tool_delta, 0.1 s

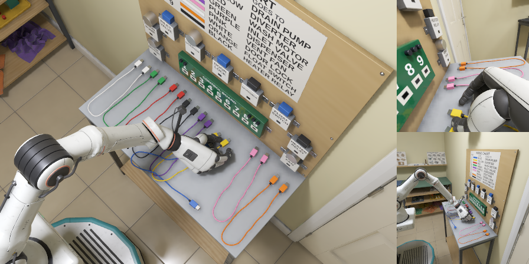R 67 1350 506, 55 70 45, 61 3 -79, 16, tips 22 40 177, 23 93 178, 7 62 106, -14 57 93, -30 55 84. Base. Camera 1368, -1 92 38, 100 1 0

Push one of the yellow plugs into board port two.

R500493501500500500494t499504500i500497500m500500500r500500500l500500500 B500500500
